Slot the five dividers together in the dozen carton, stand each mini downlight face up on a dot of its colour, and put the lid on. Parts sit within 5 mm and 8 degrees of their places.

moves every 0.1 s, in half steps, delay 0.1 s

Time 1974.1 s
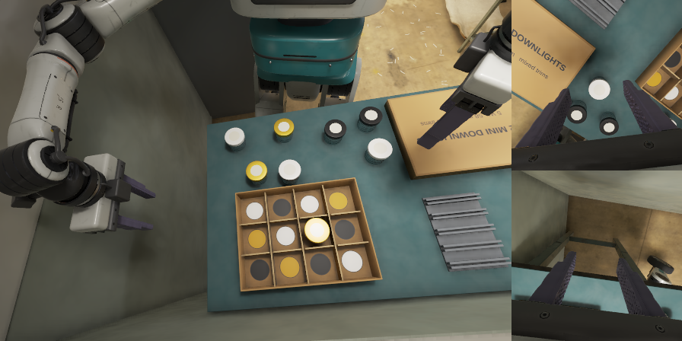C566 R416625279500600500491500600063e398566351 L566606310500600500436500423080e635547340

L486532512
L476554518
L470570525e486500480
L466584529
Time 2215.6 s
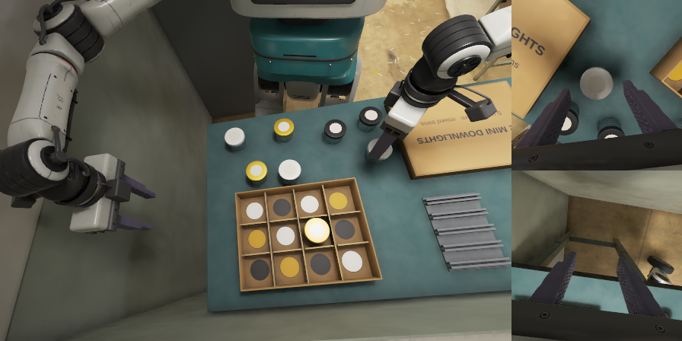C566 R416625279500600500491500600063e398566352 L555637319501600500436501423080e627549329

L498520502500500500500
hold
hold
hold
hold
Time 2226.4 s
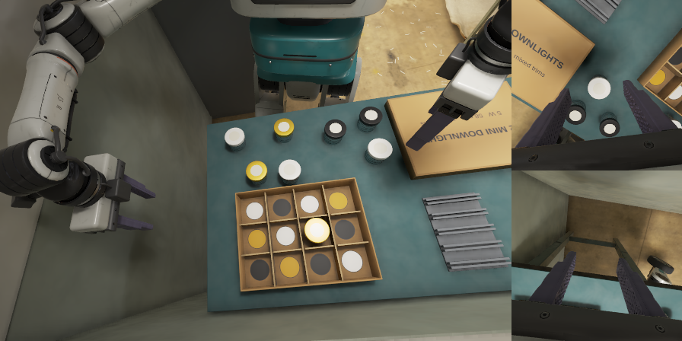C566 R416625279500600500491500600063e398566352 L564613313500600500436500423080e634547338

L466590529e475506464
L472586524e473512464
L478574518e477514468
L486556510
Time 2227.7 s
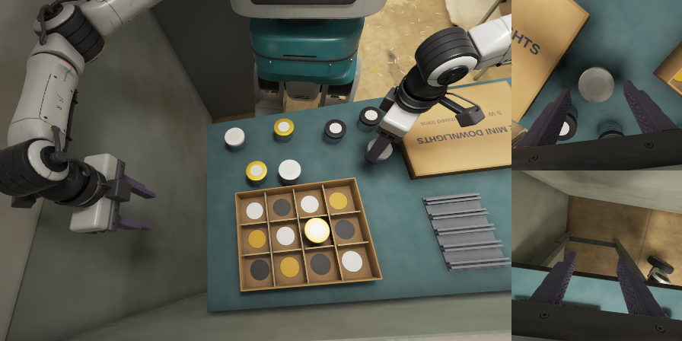C566 R416625279500600500491500600063e398566351 L555639319500600500436500423080e627550328

L524430480
L530414475e525484540
L532406473e523482538
L530412475
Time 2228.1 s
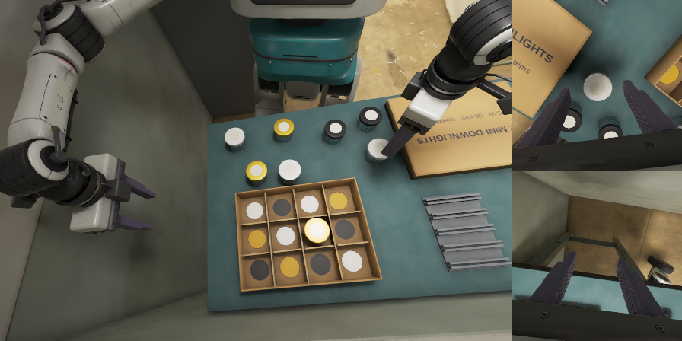C566 R416625279500600500491500600063e398566351 L560625315500600500436500423080e632548336

L526424480
L518444486
L512464490
L506482494
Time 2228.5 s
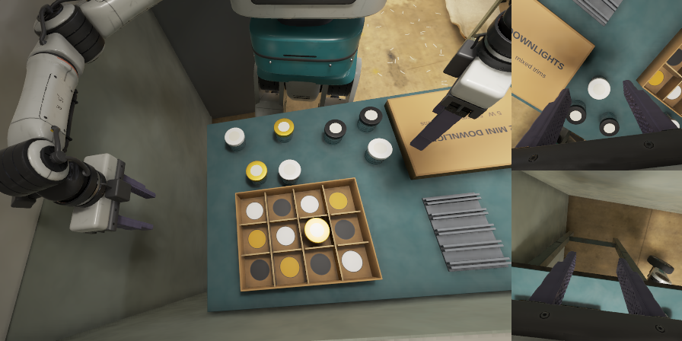C566 R416625279500600500491500600063e398566351 L566608311499600500436500423080e635546340

hold
hold
L500502500
hold
hold
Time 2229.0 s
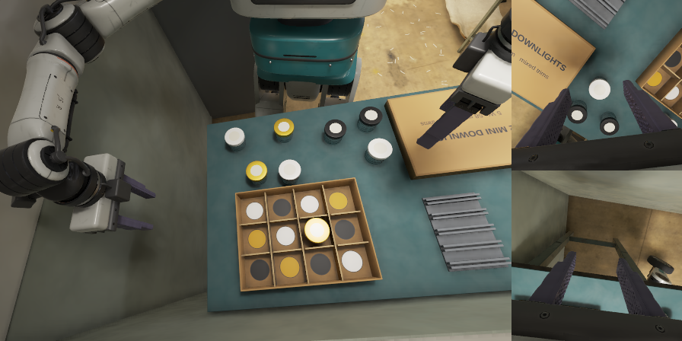C566 R416625279500600500491500600063e398566351 L566606310500600500436500423080e635546340

L494516504
L486534510
L478552518
L470570525e488500480
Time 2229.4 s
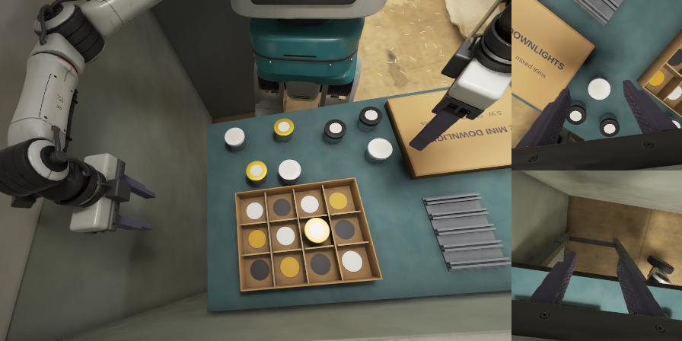C566 R416625279500600500491500600063e398566352 L564611312500600500436500423080e634546339

L466584529e480500472
L465592531e475506464
L470586525e473512462
L480574516
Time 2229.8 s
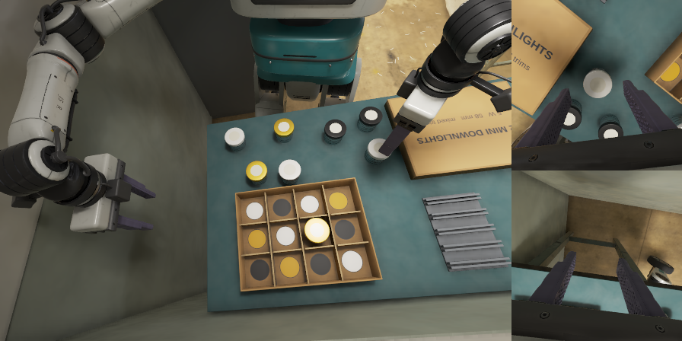C566 R416625279500600500491500600063e398566351 L557630318501600500436501423080e630547333

L488556510
L494538506
L498518502
L500506500
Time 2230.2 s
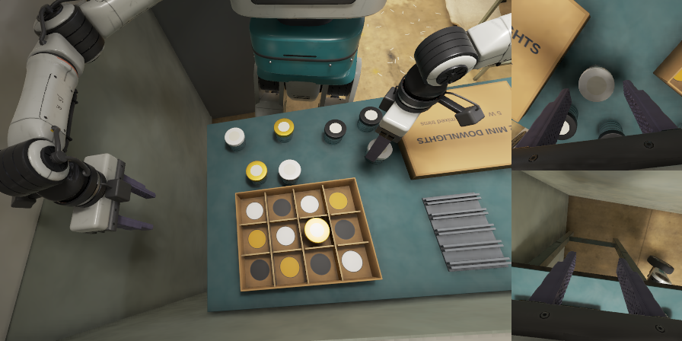C566 R416625279500600500491500600063e398566351 L555641320500600500436500423080e626550327

hold
hold
L504484496
L510466490
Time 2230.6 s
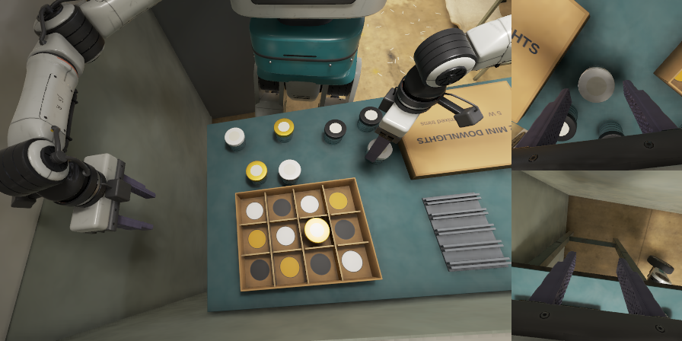C566 R416625279500600500491500600063e398566352 L555641320500600500436500423080e626550327

L518446484
L524430480
L530414475
L532406473
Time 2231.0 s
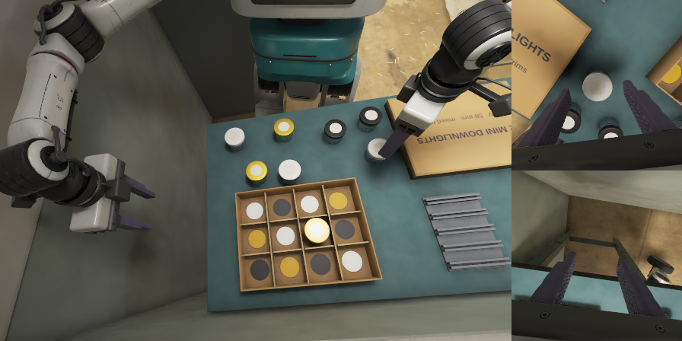C566 R416625279500600500491500600063e398566352 L559627316500600500436500423080e631549333

L530412477
L526424480
L518444484
L512464490
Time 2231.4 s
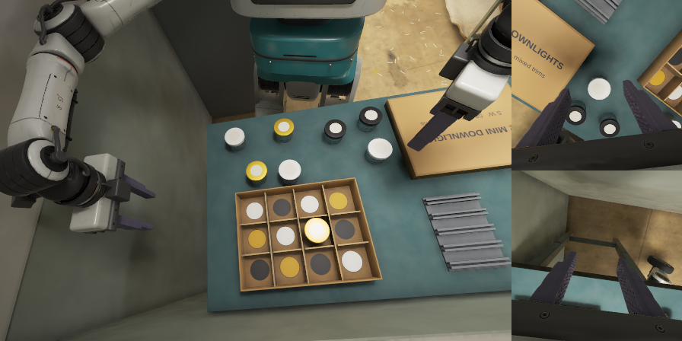C566 R416625279500600500491500600063e398566352 L565609311499600500436500423080e635548340

L506484496
L502494498
L500500498
hold
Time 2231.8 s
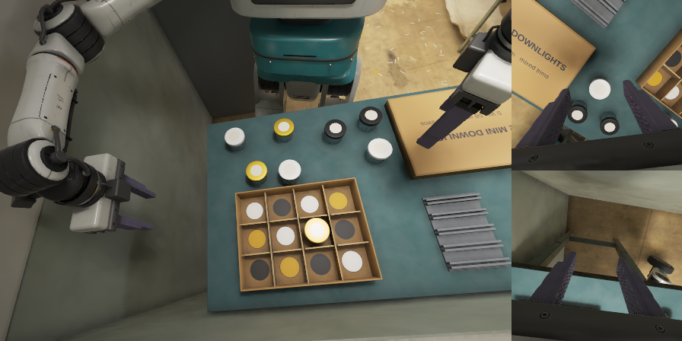C566 R416625279500600500491500600063e398566352 L566606310500600500436500423080e635547340

hold
hold
L494514506
L486532512e496496496
L478554518
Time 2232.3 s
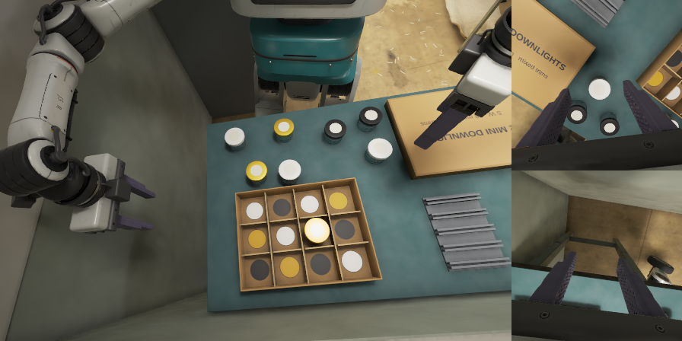C566 R416625279500600500491500600063e398566352 L565608311500600500436500423080e635547340

L470570525
L466584529
L464592529
L470586525e475510464
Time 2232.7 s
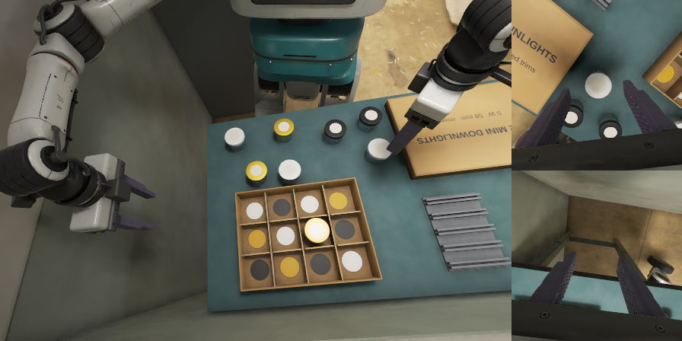C566 R416625279500600500491500600063e398566351 L559624316501600500436500423080e632548335

L480574518e477510470
L488556510
L494540506
L498520500
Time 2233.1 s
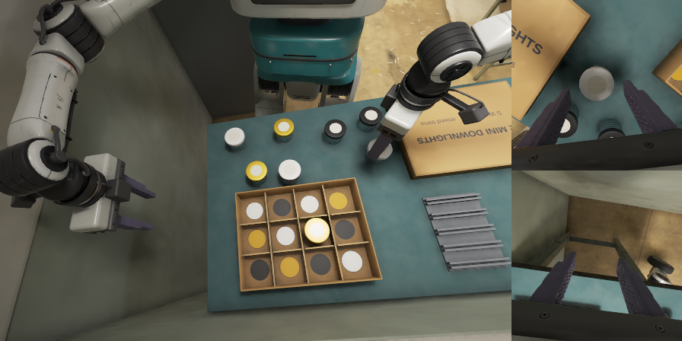C566 R416625279500600500491500600063e398566351 L555639320500600500436500423080e627550328

hold
hold
hold
L504484496
L510466492
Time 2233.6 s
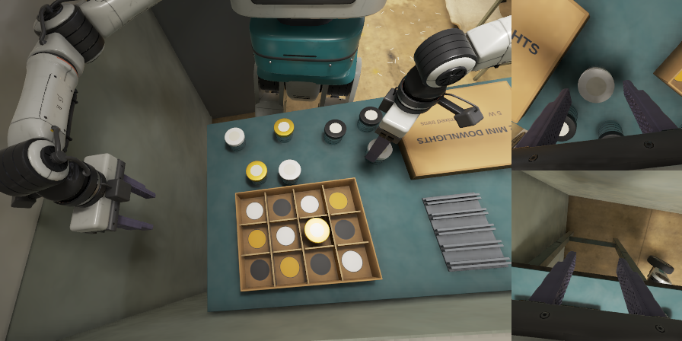C566 R416625279500600500491500600063e398566352 L555641320500600500436500423080e626551327

L518446486
L524430480
L530414475
L532406473e521484536
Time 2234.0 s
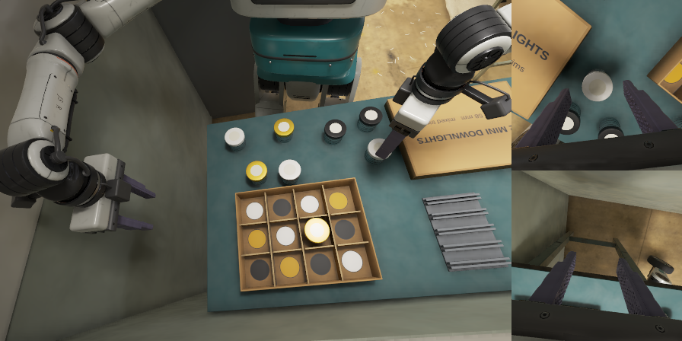C566 R416625279500600500491500600063e398566352 L558630317500600500436500423080e631550333

L530412477e514484528
L526426480e508484520
L520446484
L512464490
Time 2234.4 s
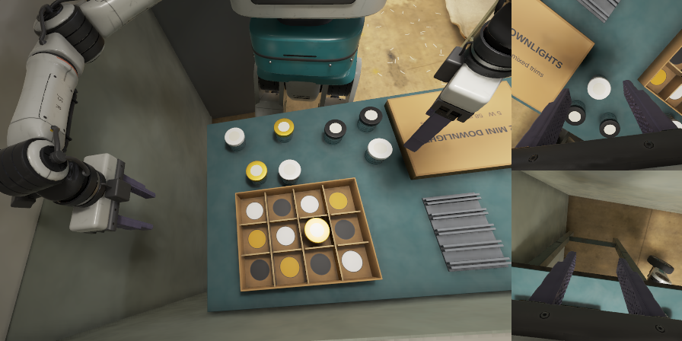C566 R416625279500600500491500600063e398566352 L565611312499600500436499423080e635547340

L506482496
L502494498
hold
hold
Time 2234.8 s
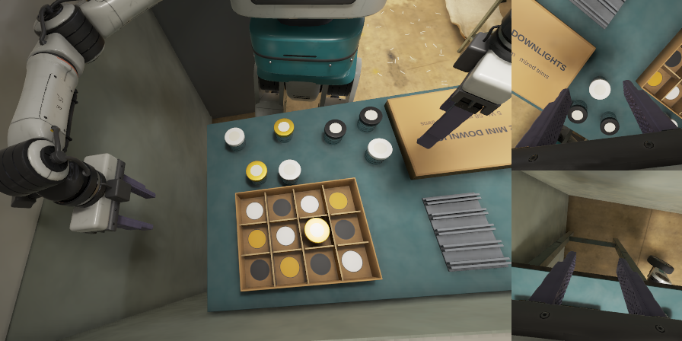C566 R416625279500600500491500600063e398566352 L567606310500600500436500423080e635546341

L494516504
L486534510
L478554518
L470570525
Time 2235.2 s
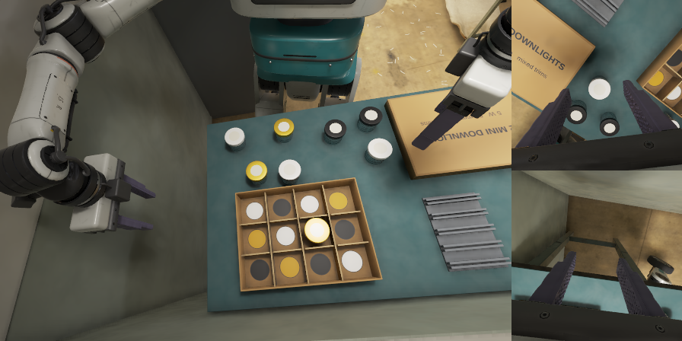C566 R416625279500600500491500600063e398566352 L565609311500600500436500423080e634546339

L466584529
L465592531e475506464
L470586525e477504466
L480574516
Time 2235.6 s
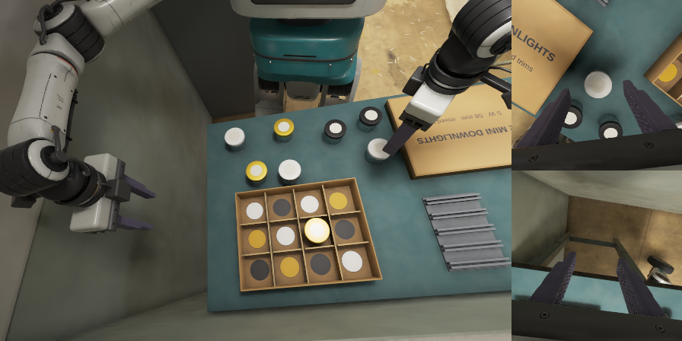C566 R416625279500600500491500600063e398566351 L558627317501600500436500423080e630548333

L488556510
L494538506
L498520502
hold
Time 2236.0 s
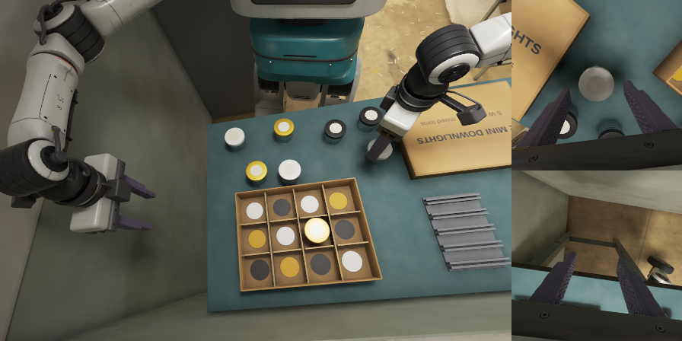C566 R416625279500600500491500600063e398566351 L555640320500600500436500423080e626550327

hold
hold
hold
L504484496
L510466490
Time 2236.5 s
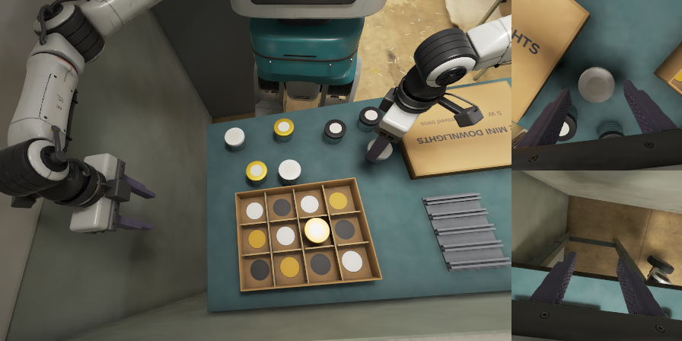C566 R416625279500600500491500600063e398566351 L555641320500600500436500423080e626551327

L518448484
L524430480
L530414477
L532406473e525484538
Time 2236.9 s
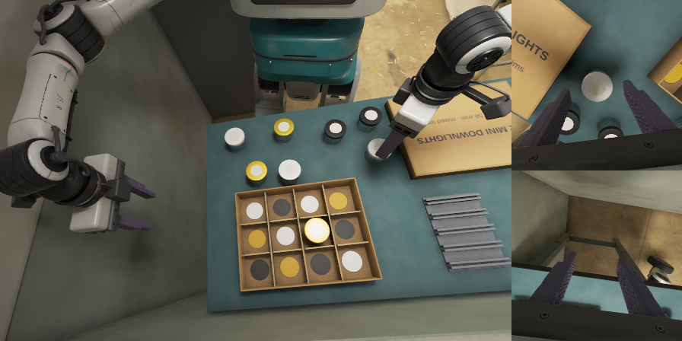C566 R416625279500600500491500600063e398566352 L558630317500600500436500423080e631550333

L530412475e514482528
L526424480e508488518
L520446486e502490510
L512464490
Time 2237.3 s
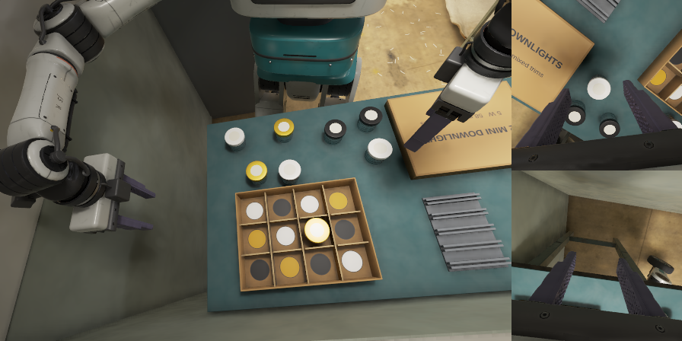C566 R416625279500600500491500600063e398566352 L565611312499600500436500423080e635547340

L506482494
hold
hold
hold
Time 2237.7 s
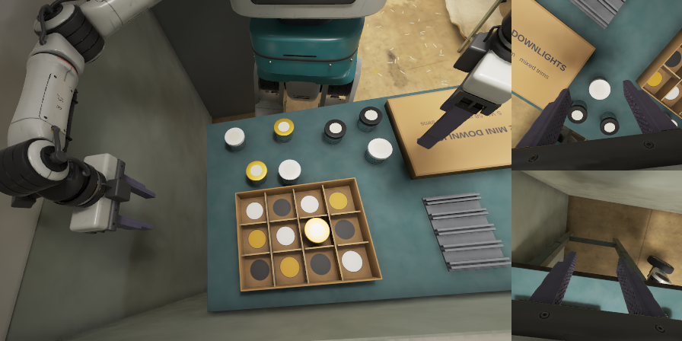C566 R416625279500600500491500600063e398566352 L567606310500600500436500423080e635546341

L492516506
L486532512
L478552518
L470570525
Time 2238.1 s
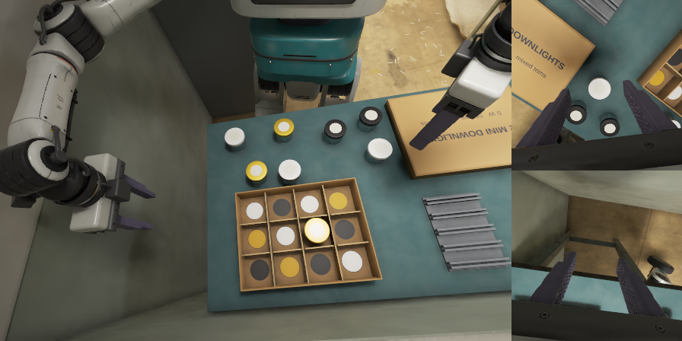C566 R416625279500600500491500600063e398566352 L564610312500600500436500423080e634546340

L466586527e482504472
L464592529e475504464
L470586525e477508464
L478574518
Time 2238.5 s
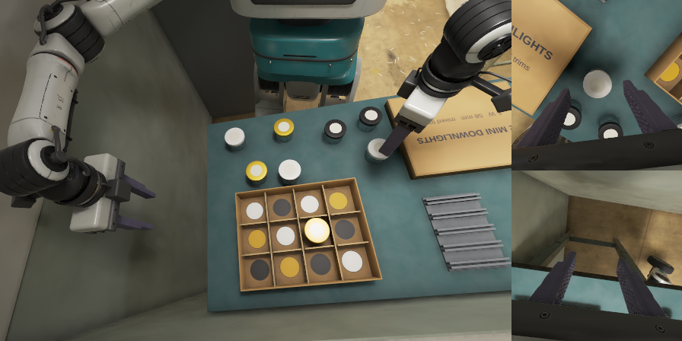C566 R416625279500600500491500600063e398566351 L557629318501600500436501423080e630547333

L488556510
L494538506
L498520502
hold
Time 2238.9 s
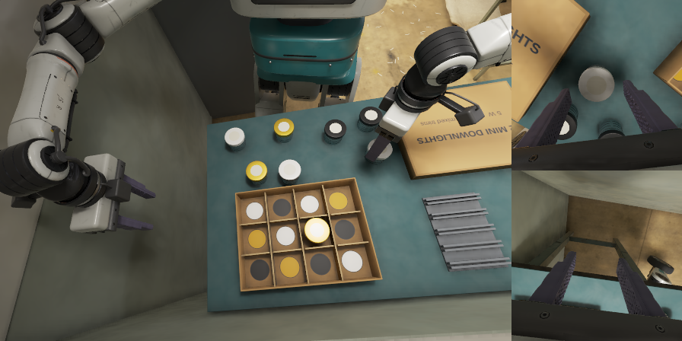C566 R416625279500600500491500600063e398566351 L555641320500600500436500423080e626550327

hold
hold
hold
L506484496
L512466490
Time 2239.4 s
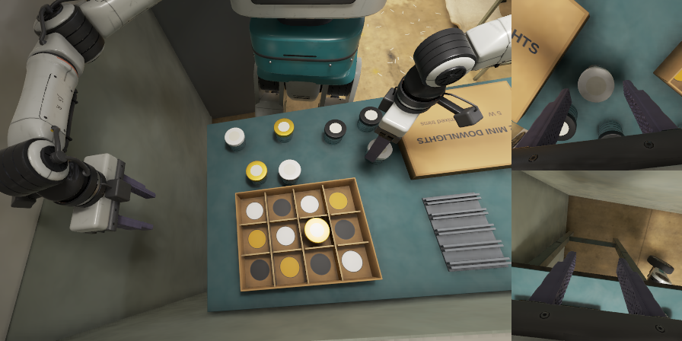C566 R416625279500600500491500600063e398566352 L555640320500600500436500423080e626551327

L518448484
L524430482
L528414476
L532406473e521482536
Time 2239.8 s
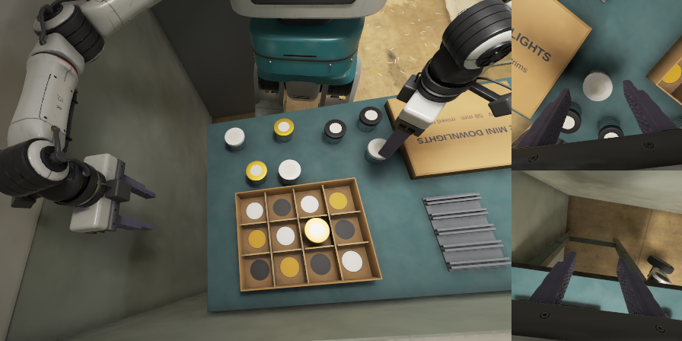C566 R416625279500600500491500600063e398566352 L559627316500600500436500423080e631549333

L530412475
L526424480
L518446484
L512464490
